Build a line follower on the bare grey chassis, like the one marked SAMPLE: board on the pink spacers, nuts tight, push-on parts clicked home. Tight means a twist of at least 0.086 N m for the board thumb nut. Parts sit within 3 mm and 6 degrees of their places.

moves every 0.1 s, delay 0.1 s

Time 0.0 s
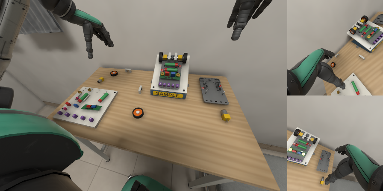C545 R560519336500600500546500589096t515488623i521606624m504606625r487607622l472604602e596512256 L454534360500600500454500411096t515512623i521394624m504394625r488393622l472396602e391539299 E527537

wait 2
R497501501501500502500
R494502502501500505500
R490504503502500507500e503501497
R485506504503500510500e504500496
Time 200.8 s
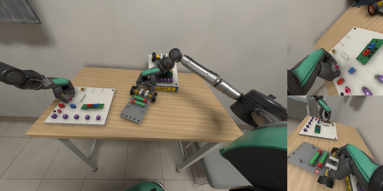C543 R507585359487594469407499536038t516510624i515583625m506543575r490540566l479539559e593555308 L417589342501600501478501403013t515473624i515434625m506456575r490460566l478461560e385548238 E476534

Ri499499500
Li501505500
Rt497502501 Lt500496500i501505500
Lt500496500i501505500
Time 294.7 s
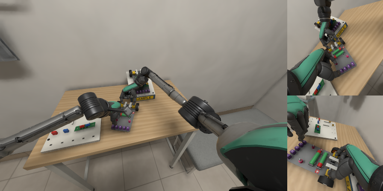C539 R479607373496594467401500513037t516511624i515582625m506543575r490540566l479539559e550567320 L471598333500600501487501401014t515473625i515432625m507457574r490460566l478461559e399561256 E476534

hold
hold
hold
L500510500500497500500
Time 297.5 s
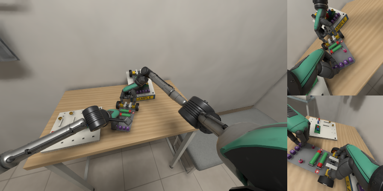C539 R479607373495594467401500513037t516511624i515582626m506543575r490540566l479539559e551568320 L469610332500600501492501400000t515464624i516441625m507456566r491460558l479461553e400566254 E476534

L500471502e496485506
Ri501501500 L500470502m500499498r499499499l500499499
L500479502501501500500
L499491501
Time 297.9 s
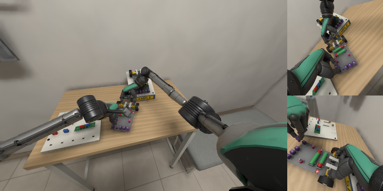C539 R479607373495594467401500513037t516511624i515582626m506543575r490540566l479539559e551568320 L469598332500600502492502400001t515464624i516441625m507455563r490459557l479459552e399561256 E476534

Ri500501500 L499505501501501500500r500499499l500499499
L499516502
L499524502
L500525501
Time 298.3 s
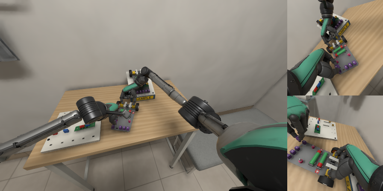C539 R479607373496594467401500513037t516512624i516583625m506543575r490540566l479539559e550567320 L469601333500600503491503400001t515464624i516441625m507455562r490458556l478458551e398562255 E476534

Rt495501500 L500516501
Ri499501500 L500507501
hold
hold
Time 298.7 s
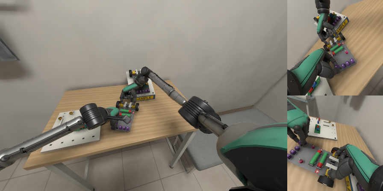C539 R479607373496594467401500513037t516511624i515583625m506543575r490540566l479539559e550567320 L469607332500600503491503400001t515464624i516441625m507455562r490458556l478458551e399564254 E476534

Ri499500500 L500503501
L500505501
L500508501
L500509501
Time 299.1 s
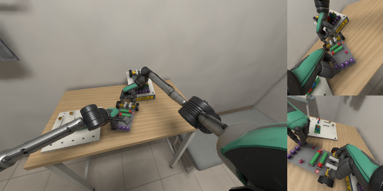C539 R479607373496594467401500513037t516511624i515583625m506543575r490540566l479539559e550567320 L469608332500600503491503400001t515464624i516441625m507455562r490458556l478458551e399565253 E476534

hold
L500502501
Rt496501499
hold
L500502501
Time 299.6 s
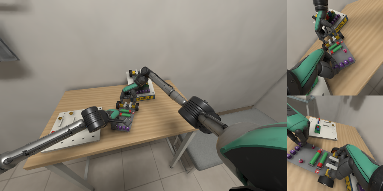C539 R479607373496594467401500512037t516511624i515583625m506543575r490540566l479539559e550567320 L469610332500600503491503400001t515464624i516441625m507455562r490458556l478458551e399566253 E476534

L499505501
L499509501499500499500
L499511501
Rt496502501 L498512501
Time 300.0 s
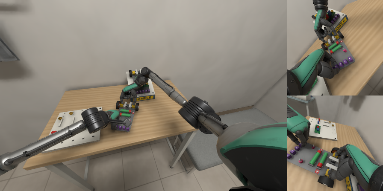C539 R479607373495594467401499513037t516511623i515583625m506543575r490540566l479539559e551568320 L469611332500600503491503400001t515464624i516441625m507455562r490458556l478458551e399566253 E476534

L498512501
Rt496502501
L499508501
Ri501499499 L499504501
